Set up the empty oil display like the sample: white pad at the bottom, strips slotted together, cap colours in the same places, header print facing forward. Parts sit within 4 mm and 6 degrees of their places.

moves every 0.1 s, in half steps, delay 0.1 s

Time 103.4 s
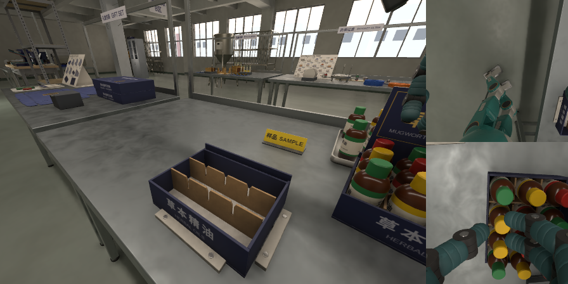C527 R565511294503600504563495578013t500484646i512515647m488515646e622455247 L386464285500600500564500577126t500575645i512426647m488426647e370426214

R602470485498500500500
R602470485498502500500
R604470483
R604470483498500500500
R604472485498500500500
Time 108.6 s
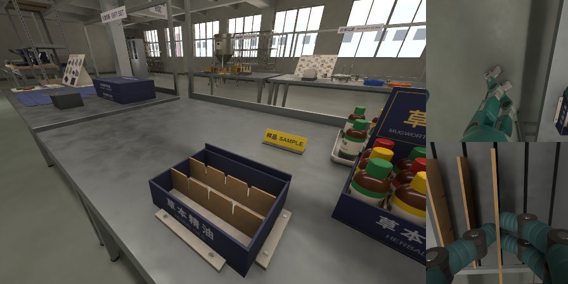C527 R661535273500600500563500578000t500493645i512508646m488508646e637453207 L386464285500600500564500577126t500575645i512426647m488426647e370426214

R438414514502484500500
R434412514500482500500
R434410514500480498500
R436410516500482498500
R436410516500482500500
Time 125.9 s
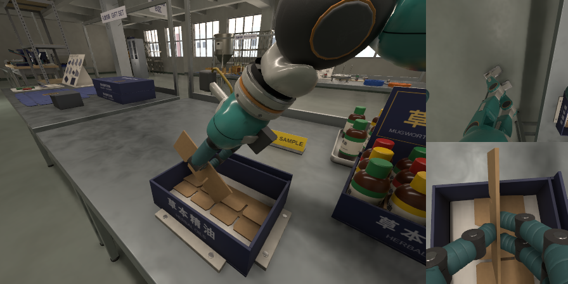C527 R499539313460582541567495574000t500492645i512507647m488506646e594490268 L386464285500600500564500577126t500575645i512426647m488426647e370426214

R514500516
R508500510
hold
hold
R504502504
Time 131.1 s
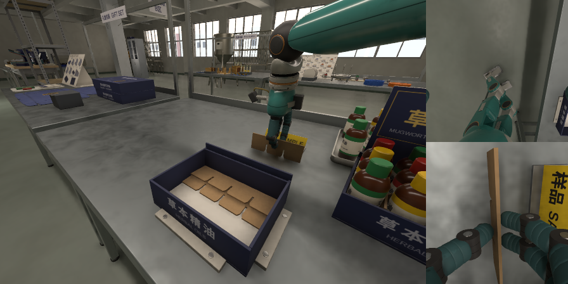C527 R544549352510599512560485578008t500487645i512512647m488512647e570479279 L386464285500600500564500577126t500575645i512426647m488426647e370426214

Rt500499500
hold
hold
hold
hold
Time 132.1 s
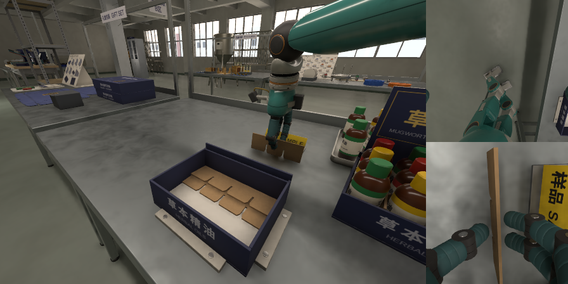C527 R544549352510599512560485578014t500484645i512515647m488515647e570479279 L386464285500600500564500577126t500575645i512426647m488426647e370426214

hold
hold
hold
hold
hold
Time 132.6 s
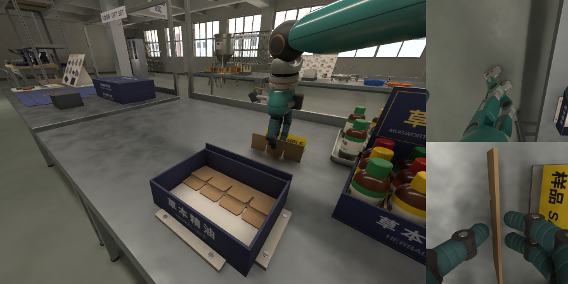C527 R544549352510599512560485578014t500484645i512515647m488515647e570479279 L386464285500600500564500577126t500575645i512426647m488426647e370426214

R500498500
R500486500
R500472500
R500464500
R500462500
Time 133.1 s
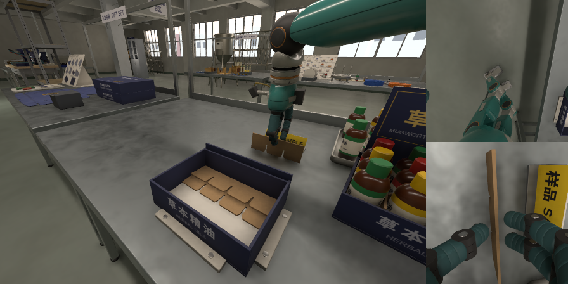C527 R544545352510599512560485578014t500484645i512515647m488515647e570478279 L386464285500600500564500577126t500575645i512426647m488426647e370426214

R500452500
R502442500
R500438496500492500500
R500448490498482498500
R498466486496472498500
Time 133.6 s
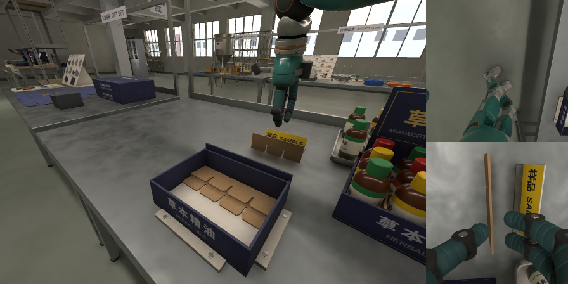C527 R544531352510599512557484581014t500484645i512515647m488515647e573471279 L386464285500600500564500577126t500575645i512426647m488426647e370426214

R498482484496466500500
R498492482494462500500e522488494
R498492482494462500500
R498490482494462500500
R498492480494462500500
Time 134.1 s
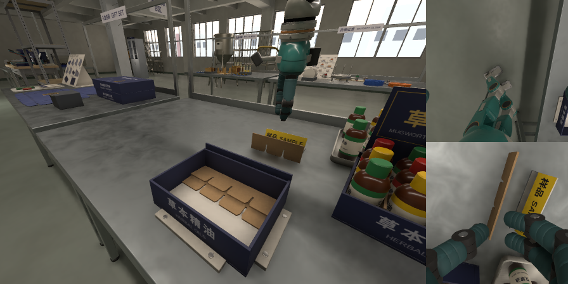C527 R544526347506599511528488595014t500484645i512515647m488515647e579467278 L386464285500600500564500577126t500575645i512426647m488426647e370426214

R498492482496462500500
R498490482496462500500
R498492482494462500500
R496492482494462500500
R498492482496464500500
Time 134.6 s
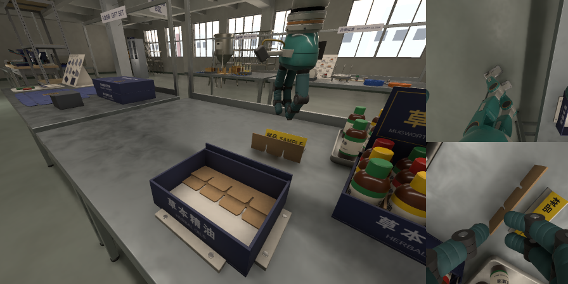C527 R543524342503600508492492599014t500484645i512515647m488515647e584466276 L386464285500600500564500577126t500575645i512426647m488426647e370426215

R498490482496464500500
R498490482494462498500
R498490482494462498500
R496490482496462500500
R498492482496462500500
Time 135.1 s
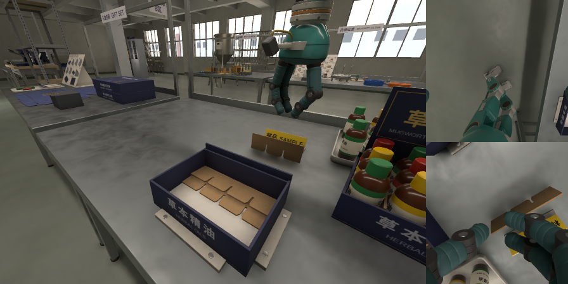C527 R542521337501600505459496591014t500484645i512515647m488515647e586465275 L386464285500600500564500577126t500575645i512426647m488426647e370426214

R498492482494462500500e506490496
R498490482494464500500
R496490482496464500500
R496494482496462500500
R496494482496462498500
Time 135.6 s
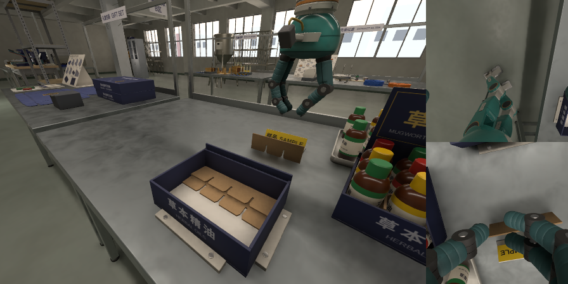C527 R541519332500600502430499571014t500484645i512515647m488515647e589464274 L386464285500600500564500577126t500575645i512426647m488426647e370427215

R496496482498462496500
R496498482498462496500
R496500480498462496500
R496500480500462496500
R496500480500462494500
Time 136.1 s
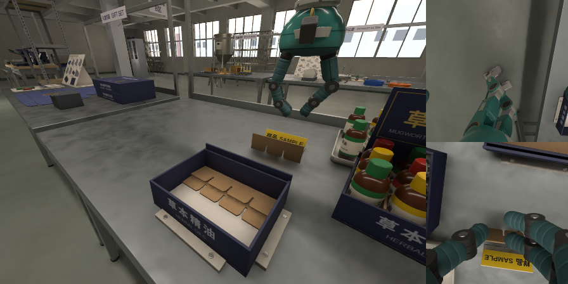C527 R540518327503600500409502542014t500484645i512515647m488515647e590463273 L386464285500600500564500577126t500575645i512426647m488426647e370426215

R494500480500462494500
R494500482500462496500
R494500482500464496500e508490496
R494500480500464496500
R494498480500462496500
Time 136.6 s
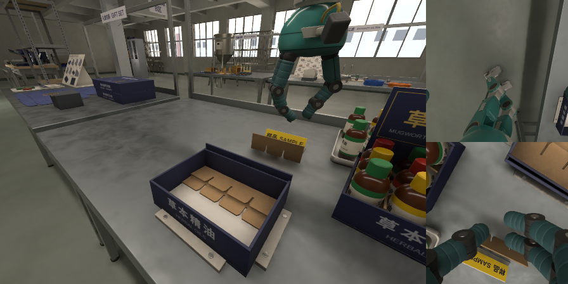C527 R539518322507600503401506508014t500484645i512515647m488515647e592462273 L386464285500600500564500577126t500575645i512426647m488426647e370426215

R496500480500462494500
R496500480500462494500
R494500480500462496500
R494500480500462496500
R496500480500462496500
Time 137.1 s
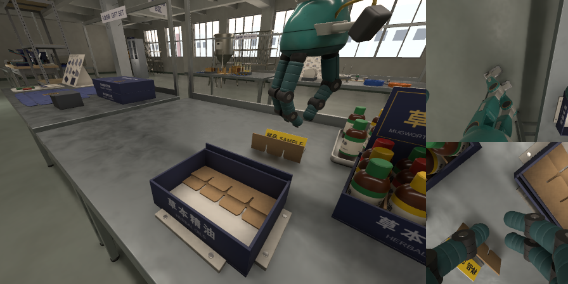C527 R538518317509599506404511473014t500484645i512515647m488515647e594461272 L386464285500600500564500577126t500575645i512426647m488426647e370426214

R496500482500462496500
R496500482500464496500
R494500480500464494500
R494500480500464494500
R496500488500478498500
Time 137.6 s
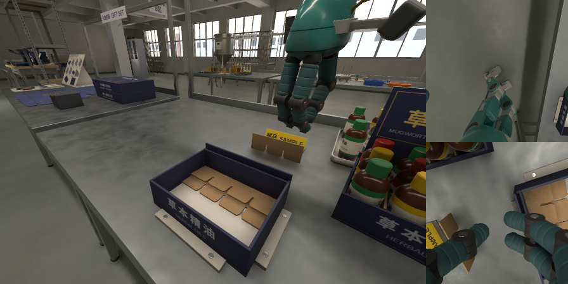C527 R536518312511599510420515442014t500484645i512515647m488515647e596461271 L386464285500600500564500577126t500575645i512426647m488426647e370426214

R500500498500492500500
hold
hold
R498500492500488498500
R496500486500474496500
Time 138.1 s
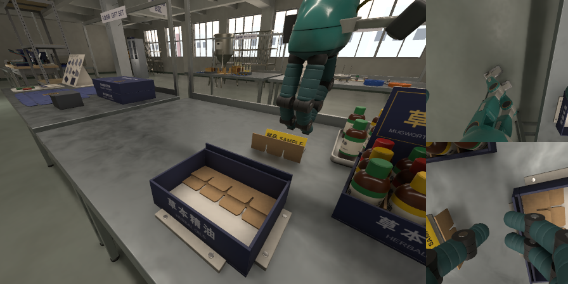C527 R536518311511599511425516436014t500484645i512515647m488515647e596461270 L386464285500600500564500577126t500575645i512426647m488426647e370426214

R498500486500474496500
R498500490500480498500
R498500494
R498500498500496500500
hold
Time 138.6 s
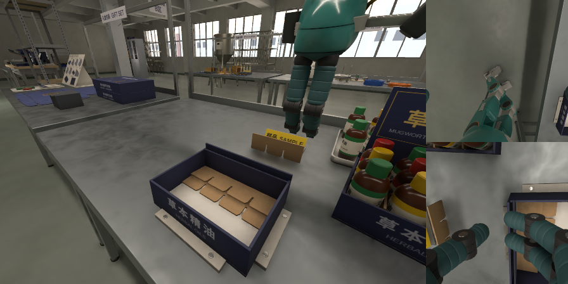C527 R535518308511598513437517424014t500484645i512515647m488515647e597460270 L386464285500600500564500577126t500575645i512426647m488426647e370426215

R500500500
hold
L500504502500498500500
L498514510502494500500
L496530522506490498500e488520510
L498546534508486498500e480536518
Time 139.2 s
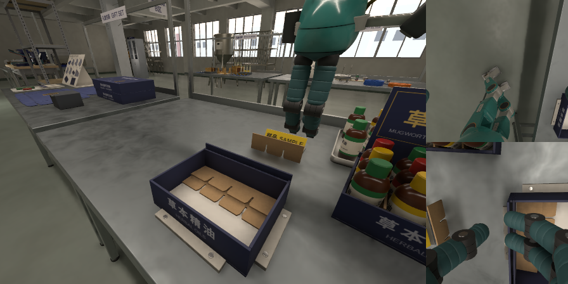C527 R536518308511598513438517424014t500484645i512515647m488515647e597460270 L385466286500600501561499579126t500575645i512426647m488426647e370427215

L504560548510484496500e476548528
L514570560512480496500e478554538
Re500492500 L530578572516480496500e480558548
L551584582518482494500e486562560
L575582589520484494500e495560574
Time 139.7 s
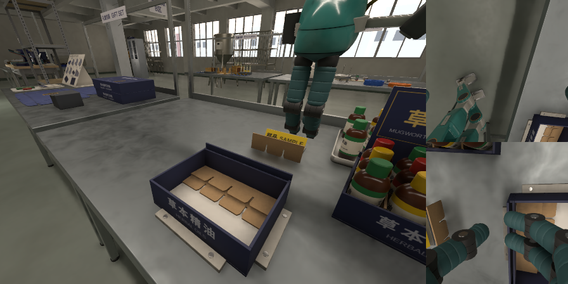C527 R536518308511598513438517424014t500484645i512515647m488515647e597460270 L390484302503599513548487587126t500575645i512426647m488426647e365439224

L603580593522488492500e505556586
L631570593524492490500e519546592
L655556585526498488500e531538596
L674536571528504488500e545526598
L688532551528508486500e555518598
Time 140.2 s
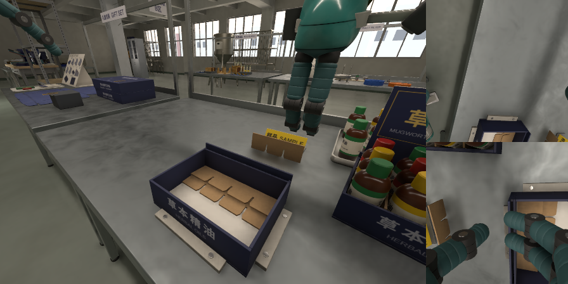C527 R535517308511598514438518424014t500484645i512515647m488515647e597459270 L424501325510594533539466585126t500575645i512426647m488426647e368453247

L692520531526512484500e563504590
L688510511524516484500e569492582
L674502491522520484500e572484570
L654506475516520486500e568482558
L628502469514520488500e562478546
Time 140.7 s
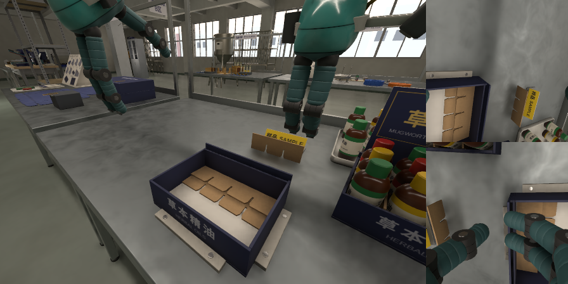C527 R535518308511598513438517424014t500484645i512515647m488515647e597459270 L473506329528583549544444570126t500575645i512426647m488426647e386454271

L604502467510518490500e554478534
L578506469506514492500e542484524
L552500478504510494500e528486514
L524502488502506498500e514492506
L508502496
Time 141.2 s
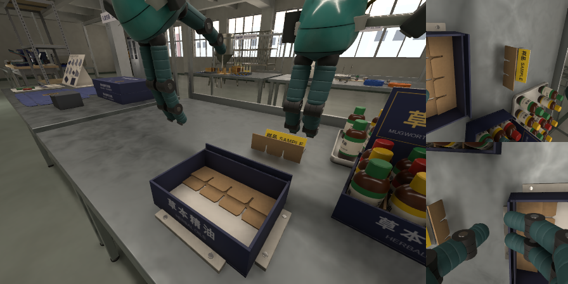C527 R535518308511598513438517424014t500484645i512515647m488515647e597459270 L496506322540577550548436560126t500575645i512426647m488426647e399449280

hold
hold
hold
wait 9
L504520498t500494500i500506500m500506500
L508540498t500488500i500512500m500512500
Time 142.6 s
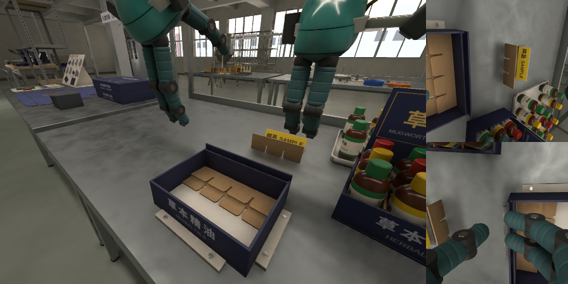C527 R535518308511598513438517424014t500484645i512515647m488515647e597460270 L497506322540577550549436559126t500575645i512426647m488426647e400449280

L512550500t500488500i500512500m500512500
L512550502t500490500i500511500m500511500
L510552500t500493500i500510500m500510500
L510550500t500495500i500504500m500504500e512530510
L508544500t500495500i500504500m500504500e510524510
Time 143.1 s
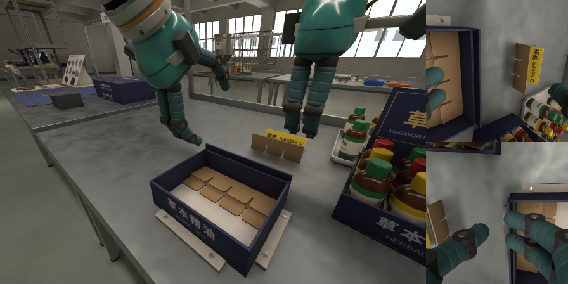C527 R535518308511598513438517424014t500484645i512515647m488515647e597460270 L499520321540577550549436559098t500559646i512444647m488444647e403457283

L506540500t500503500e508524508
L504536500t500494501i500510500m500510500e506524506
L504528502t500498500i500502500m500502500
L502530500t500493500i500504500m500504500
L500530500t500500499i500497500m500497500
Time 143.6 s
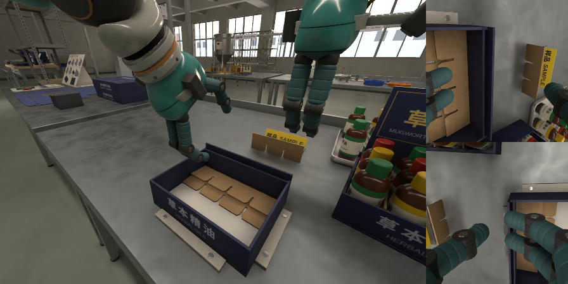C527 R535518308511598513438517424014t500484645i512515647m488515647e597459270 L501529322540577550549436559087t500554646i512450647m488450647e405463285

L500530500
L502528502
L500528502
L500528502
L500530502
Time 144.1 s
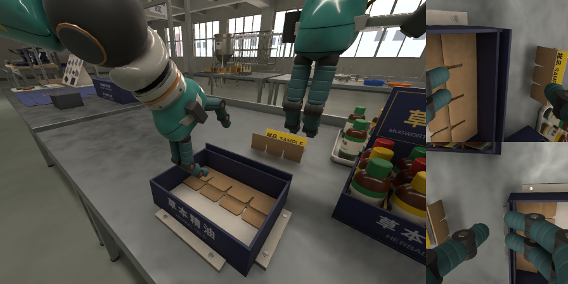C527 R535518308511598513438517424014t500484645i512515647m488515647e597459270 L501537322540577550549436559090t500554646i512448647m488448647e406469285

L502528500
L502516500e502506500
L500506500e502498500
hold
hold
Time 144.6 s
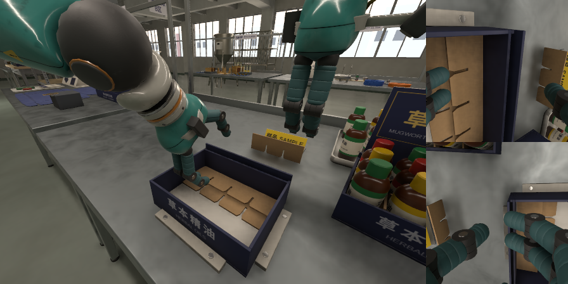C527 R535518308511598514438517424014t500484645i512515647m488515647e597459270 L501542322540577550549436559090t500554646i512448647m488448647e407473285

L502508504
L506512508
L506514508
L506510506
L504506506
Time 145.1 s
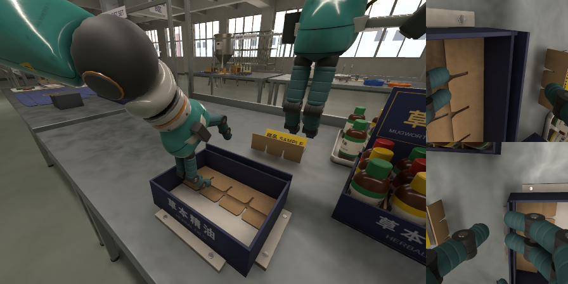C527 R535518308511598513438517424014t500484645i512515647m488515647e597460270 L502545323540577550549436559090t500554646i512448647m488448647e408474286

L504502506
L504502506
L506500504
L504500504
hold
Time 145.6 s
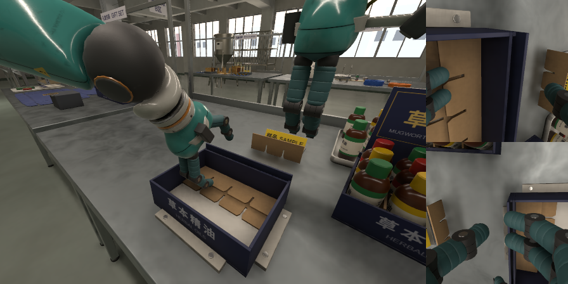C527 R535518308511598513438517424014t500484645i512515647m488515647e597460270 L503545325540577550549436559090t500554646i512447647m488447647e409475286

L502500502
hold
L502498502
L502496502
L502492502
L500490502i500502500m500502500
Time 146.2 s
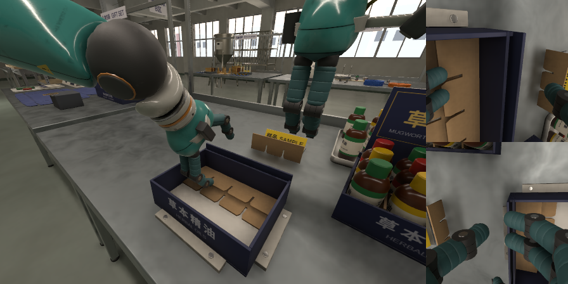C527 R535518308511598513438517424014t500484645i512515647m488515647e597460270 L504545325540577550549436559091t500554646i512446647m488446647e410475286

L502490502
L502490502
L504488504
L504486504
L504486506i500502500e504486502
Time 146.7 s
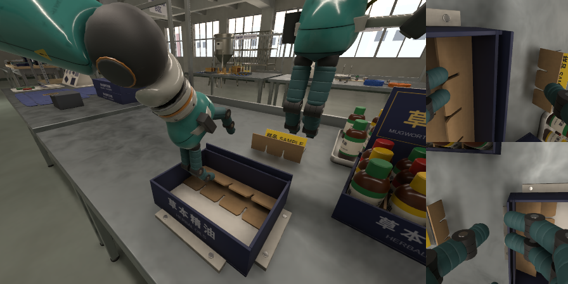C527 R535518308511598513438517424014t500484645i512515647m488515647e597460270 L504541326540577550549436559091t500554646i512447647m488447647e410473287

L504488506i500501500e504486502
L504488506e504488502
L504492506i500499500m500499500
L506492506
L506492506
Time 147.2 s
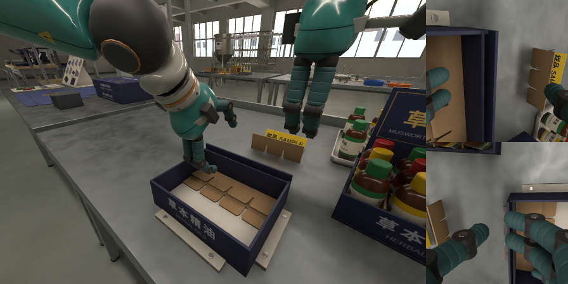C527 R535518308511598513438517424014t500484645i512515647m488515647e597460270 L505538327540577550549436559090t500554646i512448647m488447647e411470287

L504494504
hold
hold
hold
L490508490506500494500
L480516478510500488500
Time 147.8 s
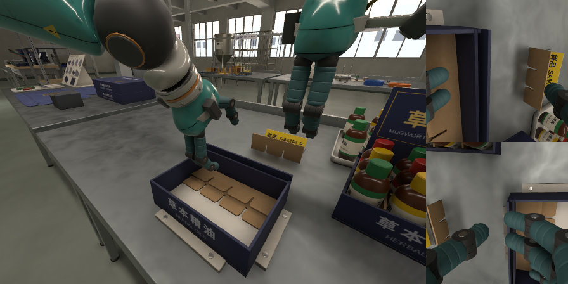C527 R536518308511598513438517424014t500484645i512515647m488515647e597460270 L506537328541576550548435559090t500554646i512447647m488447647e412470287

L474520472514500486500
L476518472516500486500
L482520478516502486500
L490518486514502488500e466566468
L496514492508500492500e476574468
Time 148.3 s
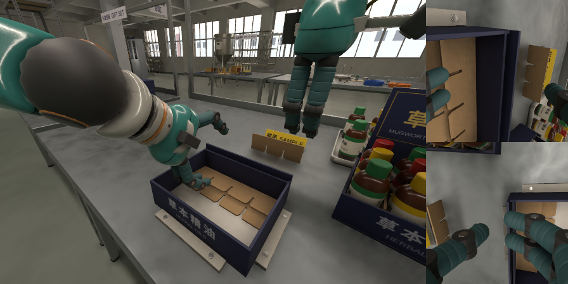C527 R536518308511598513438517424014t500484645i512515647m488515647e597460270 L501542321550564559540423549090t500554646i512447647m488447647e401481281

L498512496504500496500e484572468
L500508500e492552476
L498508502e498530486
hold
hold
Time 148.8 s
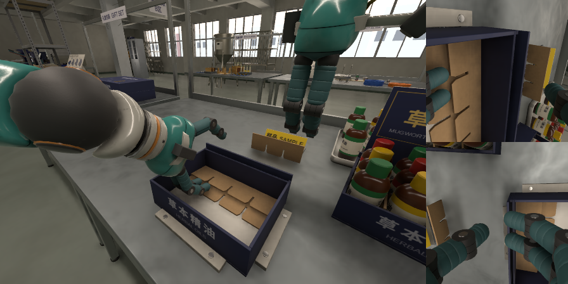C527 R535518308511598513438517424014t500484645i512515647m488515647e597459270 L500545321552561561538420547090t500554646i512447647m488447647e397496274

hold
L502502502
L504502504
L504502504
L504504504
hold
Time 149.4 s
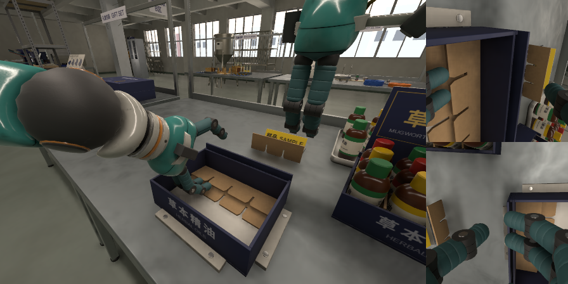C527 R536518308511598513438517424014t500484645i512515647m488515647e597459270 L500545322552561561538420547090t500554646i512448647m488447647e397496275

Lm500499500
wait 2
L502502502i500498500
L502502504m500498500
L504502504
L504502504i500497500
L504502506m500497500
